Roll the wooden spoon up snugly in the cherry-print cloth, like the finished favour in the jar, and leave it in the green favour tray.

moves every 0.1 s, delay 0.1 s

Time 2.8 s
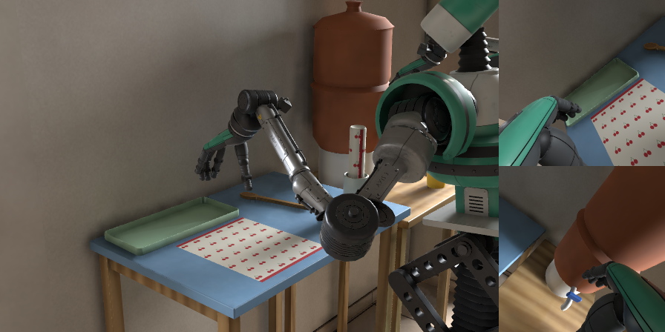C519 R617604716499600500429499570096t515488623i521606624m504606625r487607622l472604602e717571681 L488620584500600499571499430096t515512623i521394624m504394625r487393622l472396602e543615505

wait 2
Li501500500r500511501l500502501
Li502500500m501500500r500542494l502524507
Li502500500m502500500r502563467l506554496
Lr503549448l507560468
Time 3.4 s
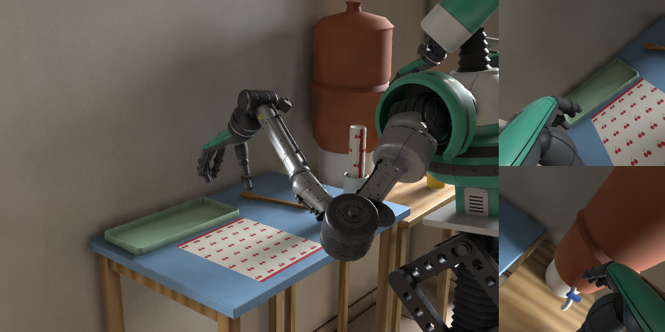C519 R617604716499600500429499570096t515488623i521606624m504606625r487607622l472604602e717571681 L488620584500600499571499430096t515512623i523395624m505394625r488440612l474426609e543615506

Lr502521458l505536455
Ll501510466
Ll500499485
Li500502501r500499495
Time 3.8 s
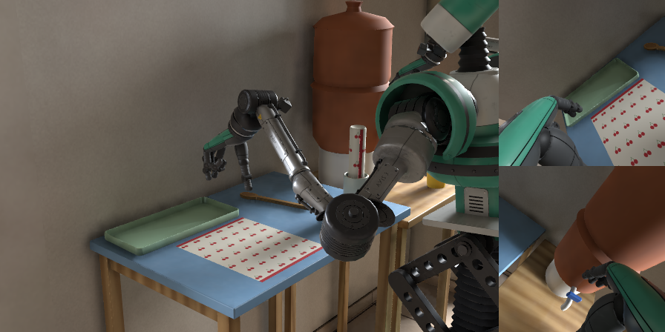C519 R617604716499600500429499570096t515488623i521606624m504606625r487607622l472604602e717571681 L488620584500600499571499430096t515512623i523394624m506394625r490461570l479462564e543615505

L503503511500505500500t500494501i500509501m500506500r500499496l500499497
L508508529500512500500t500489501i500514501m500512500
L512511543501518500500t500488501i501512500m500512500
L513512547501520500500t500487500i501510500m500512500l501500500
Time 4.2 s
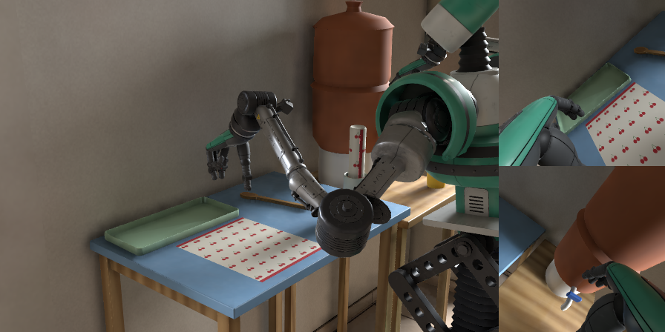C519 R617604716499600500429499570096t515488623i521606624m504606625r487607622l472604602e717571681 L490623591500600499563499422084t515504624i523407626m506403625r490460566l478461560e540613506

L513511546501520500500t500488500i500511500m500512500
L513510544502519500500t500487500i500511500m500512500
L511510540502517500500t500488500i500511500m500512500e478472513
L509510535502515500500t500490500i500505500m500510500e484501520
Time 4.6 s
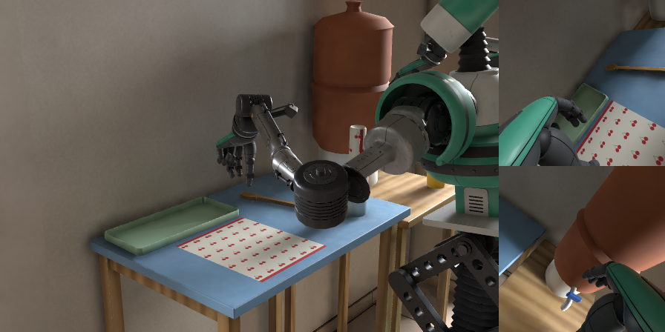C519 R617604716499600500429499570096t515488623i521606624m504606625r487607622l472604602e717571681 L496628611500600499537499407050t515486624i524422626m506420625r490460566l479461560e528598510

L508509533502514500500t500497500i500505500m500505500e488526529
L510510537502515500500t500498500m500503500e489535537
L511511541502517500500
L513512545501519500500t500492499i499504499m500505499r500500498l500500499
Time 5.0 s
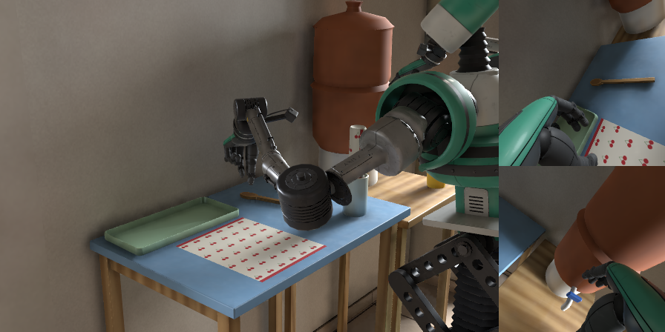C519 R617604716499600500429499570096t515488623i521606624m504606625r487607622l472604602e717571681 L499632626501600501516501401040t515482624i524427626m506426625r490460566l479461560e523609525

L513512547501520500500t500499500i500501500m500501500r501500500l500501500
L513512547502520500500t500500501i500499500r500500501l500500501
L513512546502520500500t500502500r500500501l500500501
L513512545502519501500
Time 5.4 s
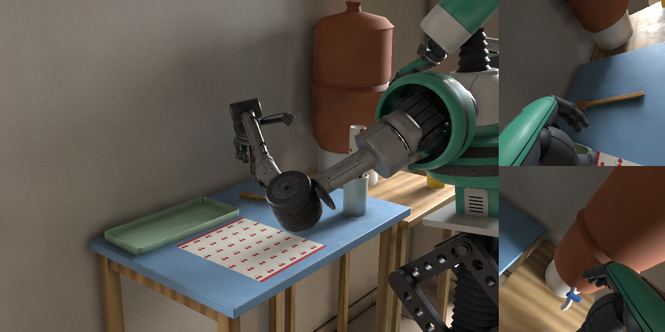C519 R617604716499600500429499570096t515488623i521606624m504606625r487607622l472604602e717571681 L505637646501600502487502401037t515480625i524427625m506427625r490460566l479461560e521617546

L513512546501519501500
L513513546501519500500
L513513546502520500500
L511519541502517500500
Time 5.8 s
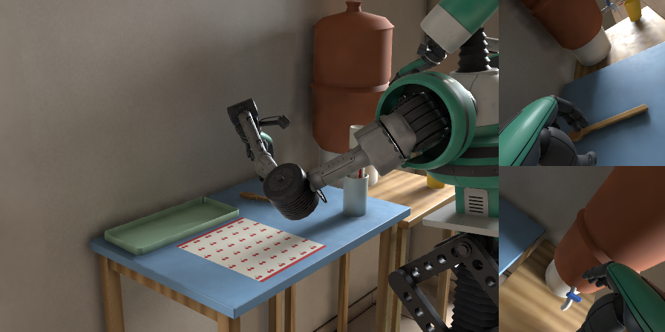C519 R617604716499600500429499570096t515488623i521606624m504606625r487607622l472604602e717571681 L510643665502600502460502408038t515480624i524427625m506427625r490460566l479461560e521619567

L509528532502513500500
L505535520501508501500
L502533509
L500524501
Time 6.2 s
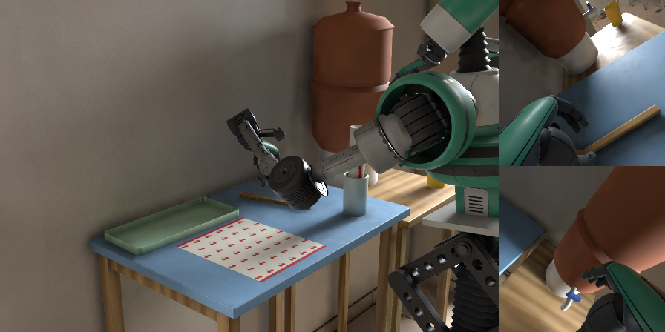C519 R617604716499600500429500570096t515488623i521606624m504606625r487607622l472604602e717571681 L513653674502600502448503415038t515480624i524427625m506427625r490460566l479461560e524619576

L500512499
hold
hold
hold
hold
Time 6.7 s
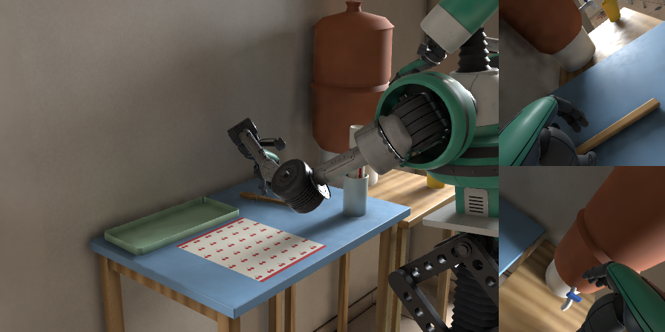C519 R617604716499600500429499570096t515488623i521606624m504606625r487607622l472604602e717571681 L513658674501600503448503415038t515480624i524427625m506427625r490460566l479461560e526621576

L499501499
L499503500
L500505500
L500506501
L500506500
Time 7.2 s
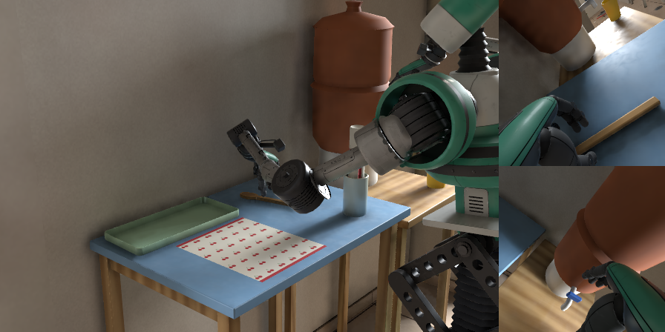C519 R617604716499600500429499570096t515488623i521606624m504606625r487607622l472604602e717571681 L513659674502600503448503415038t515480624i524427625m506427625r490460566l479461560e526621577

L500505500
L500505500
L500505500
L501505500
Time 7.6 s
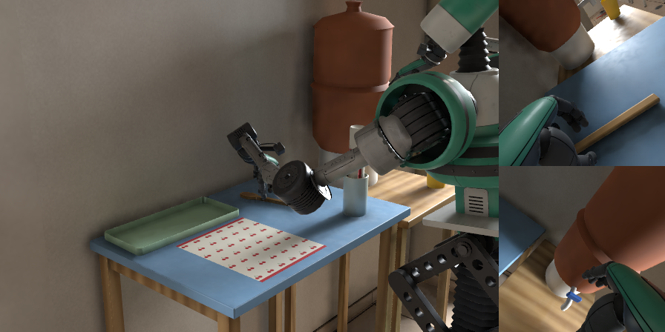C519 R617604716499600500429499570096t515488623i521606624m504606625r487607622l472604602e717571681 L512661674502600503448503415038t515480624i524427625m506427625r490460566l479461560e527622577

L501504500
L500504500
L499505500
L500505500
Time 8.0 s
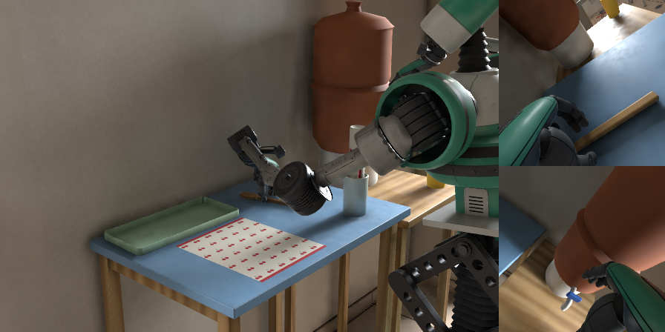C519 R617604716499600500429499570096t515488623i521606624m504606625r487607622l472604602e717571681 L513663674502600503448503415038t515480624i524427625m506427625r490460566l479461560e527623577

L500504500
L500504500
L500505500
L500500500
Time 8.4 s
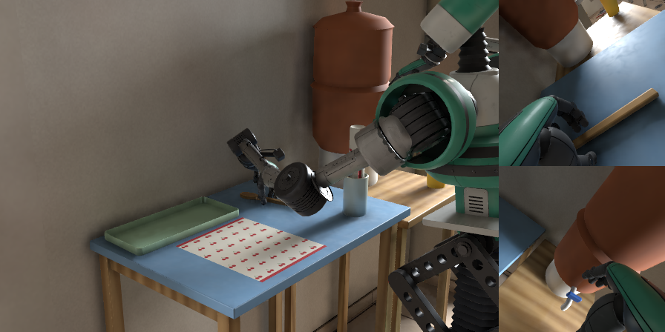C519 R617604716499600500429499570096t515488623i521606624m504606625r487607622l472604602e717571681 L513665674502600503448503415038t515480624i524427625m506427625r490460566l479461560e527623577

hold
Lt500500501
hold
hold
